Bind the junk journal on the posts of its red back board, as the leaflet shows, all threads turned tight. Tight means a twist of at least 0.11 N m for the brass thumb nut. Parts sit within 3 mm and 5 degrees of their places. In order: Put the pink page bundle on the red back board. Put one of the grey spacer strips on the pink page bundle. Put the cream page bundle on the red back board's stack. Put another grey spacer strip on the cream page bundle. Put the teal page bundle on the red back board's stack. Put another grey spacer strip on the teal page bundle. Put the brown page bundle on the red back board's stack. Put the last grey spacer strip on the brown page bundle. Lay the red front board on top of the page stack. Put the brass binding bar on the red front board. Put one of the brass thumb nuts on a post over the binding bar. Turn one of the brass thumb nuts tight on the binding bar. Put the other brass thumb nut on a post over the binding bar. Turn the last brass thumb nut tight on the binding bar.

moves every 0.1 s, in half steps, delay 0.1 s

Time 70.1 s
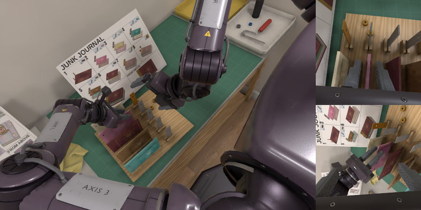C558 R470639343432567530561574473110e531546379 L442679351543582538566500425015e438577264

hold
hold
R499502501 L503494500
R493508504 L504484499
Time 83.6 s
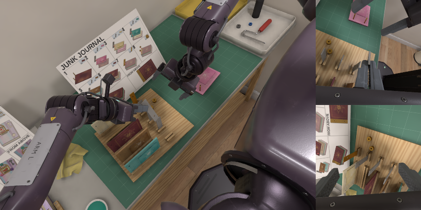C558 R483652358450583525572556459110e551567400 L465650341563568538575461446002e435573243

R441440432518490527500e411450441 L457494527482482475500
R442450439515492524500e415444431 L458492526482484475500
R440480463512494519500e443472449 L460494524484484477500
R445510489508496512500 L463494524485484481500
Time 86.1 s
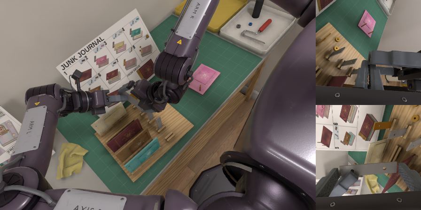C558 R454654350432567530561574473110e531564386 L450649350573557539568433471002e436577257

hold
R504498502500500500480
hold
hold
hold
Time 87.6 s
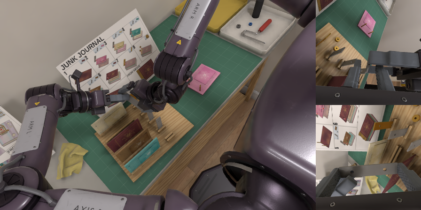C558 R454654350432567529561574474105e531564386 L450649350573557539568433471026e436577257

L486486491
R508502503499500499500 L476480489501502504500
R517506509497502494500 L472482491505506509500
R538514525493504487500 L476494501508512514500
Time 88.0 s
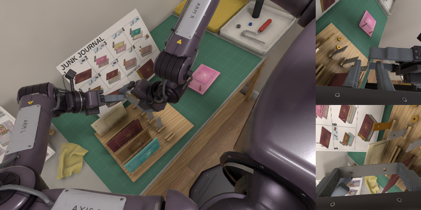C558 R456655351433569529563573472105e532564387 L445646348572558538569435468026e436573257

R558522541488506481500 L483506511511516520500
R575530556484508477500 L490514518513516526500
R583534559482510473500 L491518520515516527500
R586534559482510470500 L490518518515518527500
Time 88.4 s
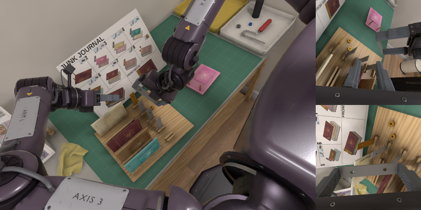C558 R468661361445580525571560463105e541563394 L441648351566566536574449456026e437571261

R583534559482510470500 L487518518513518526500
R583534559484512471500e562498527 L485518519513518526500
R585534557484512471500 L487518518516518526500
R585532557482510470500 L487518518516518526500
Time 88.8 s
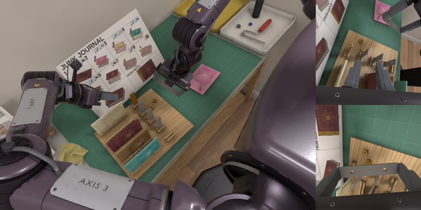C558 R489669375469594516579535449105e560563403 L437653356556575535574473439026e439568267

R585532557481510471500e563526520 L487518518515516527500
R583532559482510473500e556530516 L488520519513516526500
R581532556485510473500e546536511 L490526518514516523500
R567534544488508476500e525534506 L491542511511512517500
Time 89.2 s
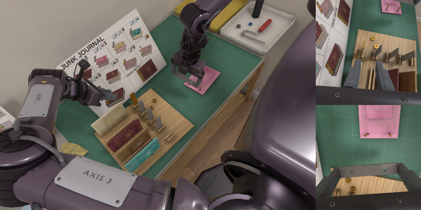C558 R507677388491600504579510440105e573569407 L434658361546581537568494427026e440568271

R550538532491506481500 L494554506505506511500
R526530516495504491500 L497550500503502506500
R508520503 L500536497
R501508499 L502518496
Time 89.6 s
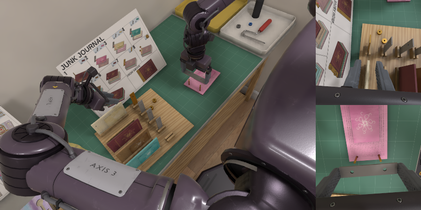C558 R514684393499600499578500437105e575573407 L433669362543582538566500425026e441573274

R503502497501500499500
hold
hold
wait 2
L500498494
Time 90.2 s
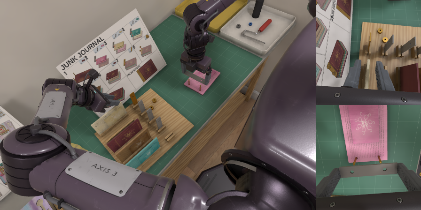C558 R514684393500600500578500437105e574573407 L433670362543582538566500425026e441574274

R500498497 L500498492
hold
hold
hold
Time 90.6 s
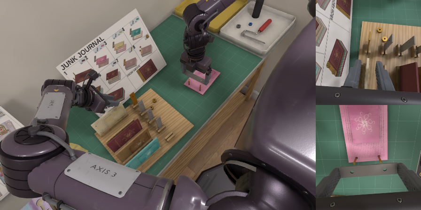C558 R514684393500600500578500437105e574573407 L433670361543582538566500425026e441573273

R501504499 L501504499
R500512500 L500512497
R499522499 L502524496
R499528499 L502534496
R499528499501502501500 L499532496
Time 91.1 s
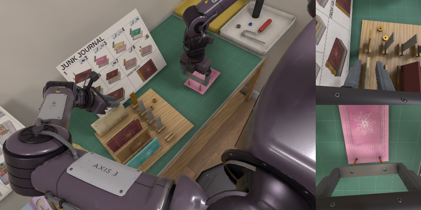C558 R514688393500600499578500437105e572575407 L433674361543582538566500425026e441577275

R500522497 L500526497
R501516499e499524499 L503516497501500501500
R501512499e499524499 L503510494
R501506499 L500502497
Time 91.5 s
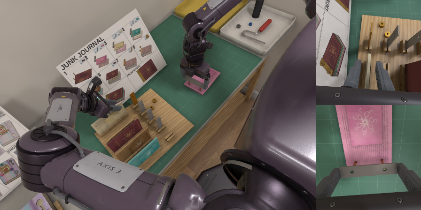C558 R513693393500600500577500436105e572580407 L433679361543582538566500425026e442580276

R500502497
hold
hold
hold
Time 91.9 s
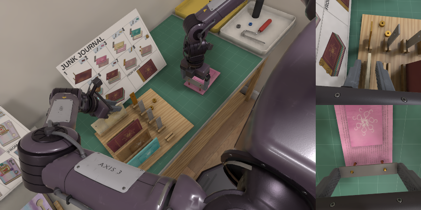C558 R513694393500600500577500436105e572580407 L433679361543582538566500425026e442580276

R501504499 L502498496500500500474
R501512499
R501522499
R500530497
R500528497
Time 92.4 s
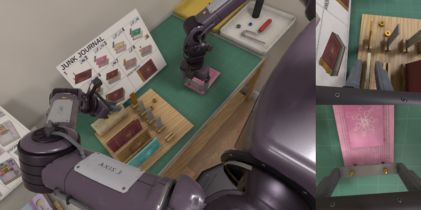C558 R513698393500600500577500436105e570582406 L433679361543582538566500425008e442580276

R501524499
R501514499
R503506497500500500510
hold
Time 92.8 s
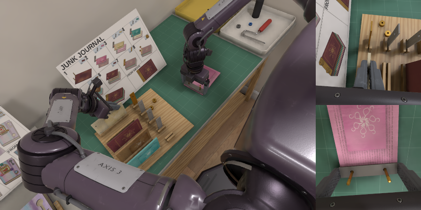C558 R513702393500600500577500436105e569584406 L433679361543582538566500425004e442580276

hold
hold
hold
hold
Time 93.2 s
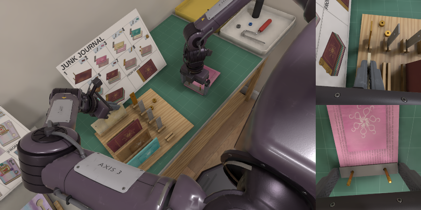C558 R514703393500600500577500436110e569585406 L433679361543582538566500425004e442580276

R499496499 L501496499
R499488499 L501488499
R501476499 L503476497
R501452499 L502456496
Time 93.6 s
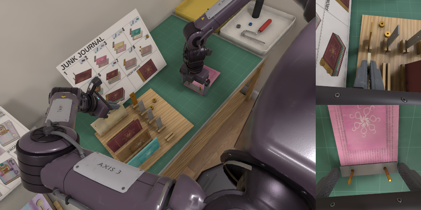C558 R513701393500600500577500436110e570584406 L433678361543582538566500425004e442580276

R500428497501500501500 L503436497
R490418487503498506500 L503416497
R478420477505496509500 L503408497
R457430461509494516500 L506408500497500497500
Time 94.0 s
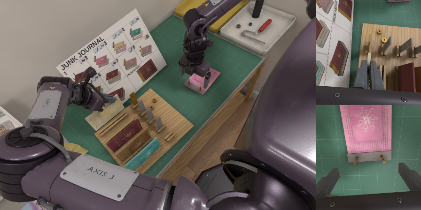C558 R511684391496600502578505437110e575576407 L433660361542582538567500425004e440568270

R441442446514492523500 L510422502496496493500
R434450439518490527500 L521448510492492488500
R431450436518490527500e452484493 L531472518488488481500
R430448435518490527500 L538486522484486477500
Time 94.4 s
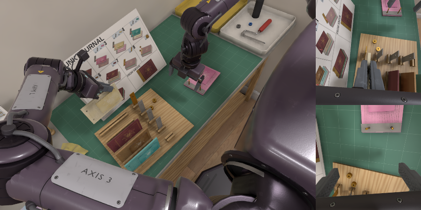C558 R497672378476596513579527445110e569572406 L437648364548580536570490430004e441563272

R430450435518490527500 L540494522482484475500
R430450435516488529500 L542498524482482475500
R431448433516488529500 L542496524482482475500
R431446433516490529500 L543494522482484475500
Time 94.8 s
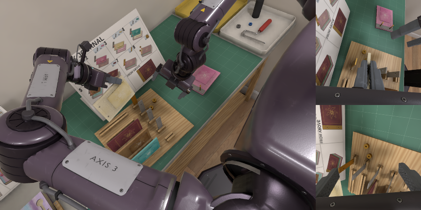C558 R481661364455586522575550456110e555570402 L445647370558575532575466442004e443567279

R431446433516490529500 L542494524484484477500
R435448435518490527500 L540496525484484477500
R441452440516492526500 L542496524482482475500
R456464456512494519500 L542496524484482477500
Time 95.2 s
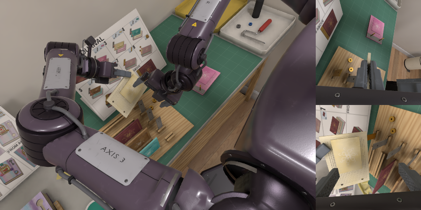C558 R466650350436572528565570469110e539569393 L454647375568567530573446458004e447572286

R472478471508496512500 L538496522485486478500
R489488486504498507500 L529496516488490484500
L521496510493492490500
L511498503497496494500
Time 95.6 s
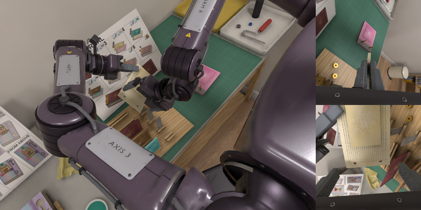C558 R462647347432567529561574473110e534569390 L460646380573561531568433470004e449576290

L506498497
hold
hold
R503498497
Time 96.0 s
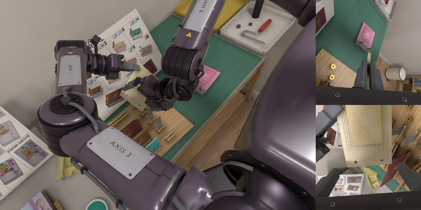C558 R462647347432567529561574473110e535569390 L460646380574560531568433470004e450577290

hold
hold
L506498497
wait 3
R499502501
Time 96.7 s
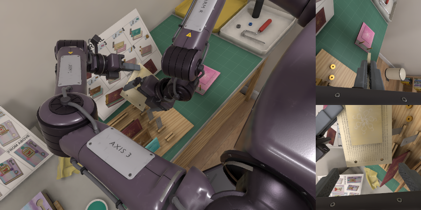C558 R462647347432567529561574473110e535569390 L461646380574560531568433470004e449577290

R494508503
R487516507
R481520509501500499500
R483520511
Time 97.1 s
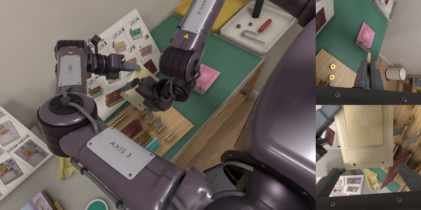C558 R459650349432567530562574473110e534570390 L461646380574560531568433470004e449577290

R486516508
R489512505
R490510504
R494508500
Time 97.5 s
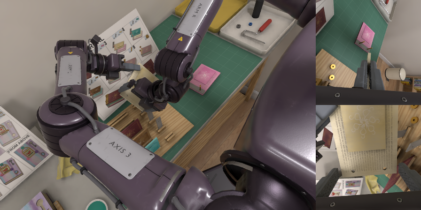C558 R455654350432567530562574473110e534571390 L461646380574560531568433470004e449577290

R497504500
hold
hold
R503498497500500500480
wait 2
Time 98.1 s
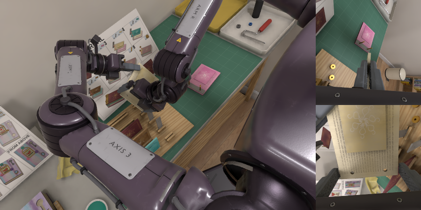C558 R455654350432567530562574473110e534571390 L461646380574560531568433470004e449577290

hold
hold
hold
L503498497499500501522
hold
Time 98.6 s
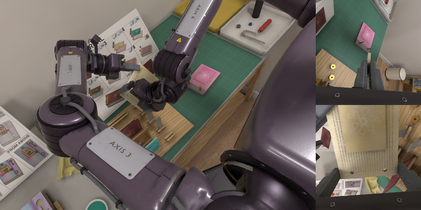C558 R455654350432567530562574473105e534571390 L461646380574560531568433470004e449577290

hold
hold
hold
hold
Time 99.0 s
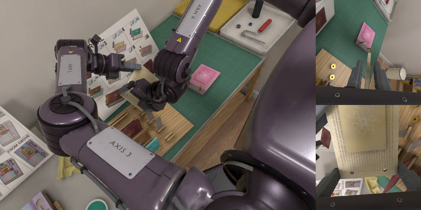C558 R455654350432567530562574473105e534571390 L460646380573561530568433470026e450576290

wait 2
R503498500
R508502503
R517504509499502496500
R536514524493504487500 L497492494
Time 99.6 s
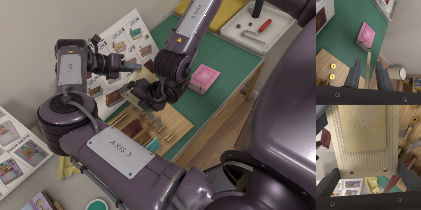C558 R456655351433568530562574473105e535571391 L460646380573561530568433470026e450576290

R557524540488506481500 L489484488
R572530553485510476500 L482482481503502503500
R581532559482510473500 L482486473506504506500
R582532557481510471500 L495504460511508512500
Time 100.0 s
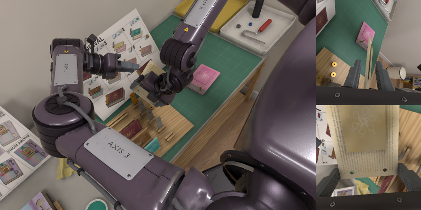C558 R468661361446580526571560462105e548570399 L457643377573562530569434469026e447573287

R583532556482510470500e566494529 L513522449517512517500
R583534556484510471500e559498524 L523532445519514520500
R582534557484512471500e559500519 L527538447519514520500
R583532559484512471500 L528540448521516522500
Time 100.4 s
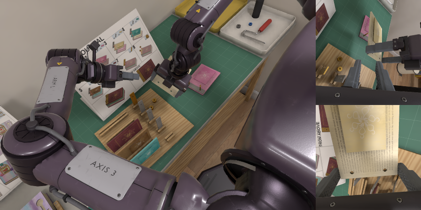C558 R484668372464591518578540451105e559570404 L459648369568566532573447457026e441573275

R583532559484510471500 L528538448521516522500
R583532556481510471500 L528538448521516522500
R581532553482510473500 L528538448521516522500
R567534544486508477500 L528538448519516523500
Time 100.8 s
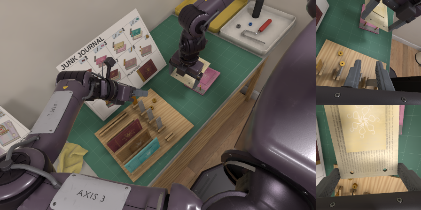C558 R503675385486599507579515441105e572571407 L465657357560572535574467441026e437574262

R547536532492506483500 L527538447518514522500
R526530516496504490500 L525534451519514520500
R510520504 L522534454518514519500
R503510500 L518524464514510515500
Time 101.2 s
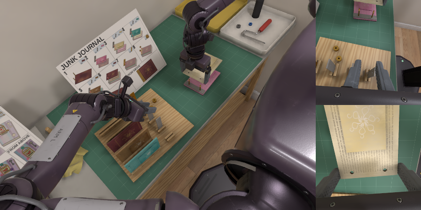C558 R514683393500600499577500436105e575574407 L471666346551576540569492428026e435575249

L512514478508506509500
L507506490504504504500
hold
hold
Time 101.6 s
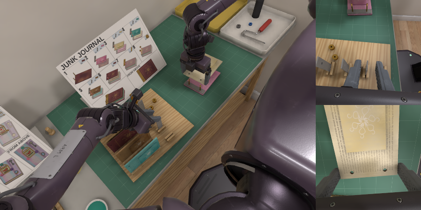C558 R514684393500600500577500436105e575574407 L473669342548577543566500425026e435576246

hold
L502498496
hold
R500500497 L500504497
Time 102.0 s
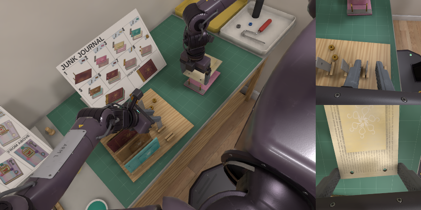C558 R514684393500600500577500436105e575574407 L473669341548577543566500425026e435576246

R500506497 L501512499
R501516499 L501526499
R503526497 L500542500
R503530497 L501548499
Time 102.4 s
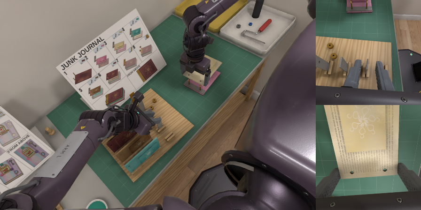C558 R514688393500600499577500436105e574576407 L473675342548577542566500425026e436579248

R501524499 L500544497
R502518496 L500532497
R503512497 L503518497
R501508499 L503508497
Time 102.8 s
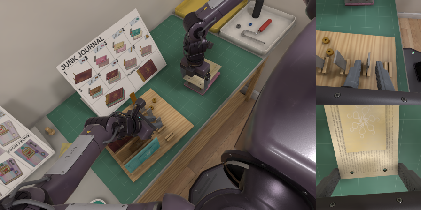C558 R514692393500600499577500436105e572578407 L473682342548577542566500425026e436583250

R501506499
hold
hold
hold
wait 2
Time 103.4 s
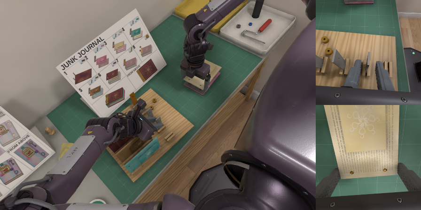C558 R514694393500600500577500436105e572579407 L473683342548577542566500425026e436583250

L499498499
hold
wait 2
R501504499 L501500499501500501474
R501512499
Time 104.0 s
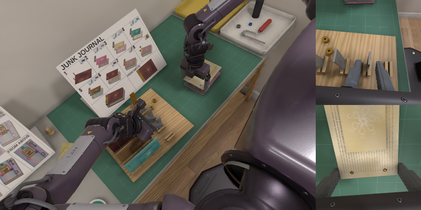C558 R514694393499600500577500436105e572579407 L473683342548577543566501425026e436583250

R500520497 L501498499500500500500
R500526497
R501526499
R501520499
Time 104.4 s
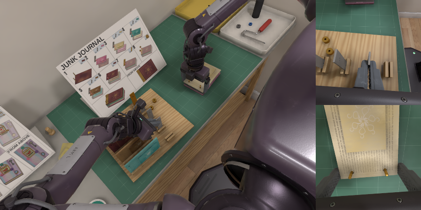C558 R514700393500600500577500436105e570582406 L473683342548577543566500425003e436583250

R502512496
R501506499500500500510e497518497
hold
hold
